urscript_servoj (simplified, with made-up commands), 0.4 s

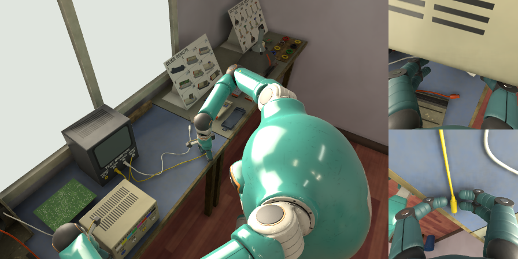R joints 56 72 -58 136 64 -92 132, 309 -260 0, -6 -13 -99, 55 -83 8, 19, tips 0 -19 129, 12 17 130, -12 18 130. L joints 86 66 -70 80 -83 67 -162, 589 258 58, 8 -24 -97, -97 21 -13, 90, tips 0 54 146, 12 -53 147, -12 -53 147. Torso joints 417. Base. Camera 194 535 967, 15 -69 -71, -98 -21 0
right: servoj([0.9857, 1.2587, -1.0044, 2.3657, 1.1194, -1.5985, 2.3115])
right: rq_move(217)
right: set_thumb([0.000, -0.019, 0.129])
right: set_index([0.012, 0.017, 0.130])
right: set_middle([-0.012, 0.018, 0.130])
left: servoj([1.5070, 1.1523, -1.2264, 1.4036, -1.4471, 1.1744, -2.8252])
left: rq_move(74)
left: set_thumb([0.000, 0.054, 0.146])
left: set_index([0.012, -0.053, 0.147])
left: set_middle([-0.012, -0.053, 0.147])
set_torso([0.417])
set_base([0.000, 0.000, 0.0000])

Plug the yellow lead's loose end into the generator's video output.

right: servoj([0.9855, 1.2608, -1.0040, 2.3659, 1.1195, -1.5990, 2.3106])
right: rq_move(235)
right: set_thumb([0.000, -0.013, 0.129])
right: set_index([0.012, 0.012, 0.130])
right: set_middle([-0.012, 0.013, 0.130])
left: servoj([1.5059, 1.1549, -1.2257, 1.4169, -1.4490, 1.1688, -2.8096])
left: rq_move(72)
left: set_index([0.012, -0.053, 0.146])
set_base([0.000, 0.000, 0.0001])
